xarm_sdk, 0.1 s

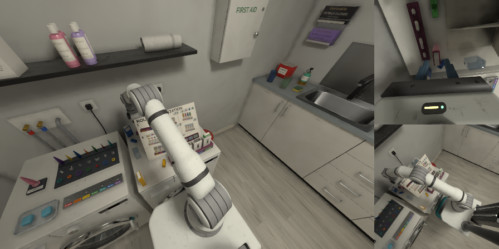R 726 132 142, 0 -1 -100, -100 6 0, 40. Base. Camera -4 113 787, 62 -32 -71, -46 -89 0
arm.set_servo_cartesian([726.3, 131.9, 141.7, -179.7, -0.5, -93.3])
arm.set_gripper_position(312)
base.move(0.0, 0.0, 0.0)

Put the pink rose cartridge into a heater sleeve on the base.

arm.set_servo_cartesian([726.5, 134.0, 123.4, -179.5, 0.0, -92.8])
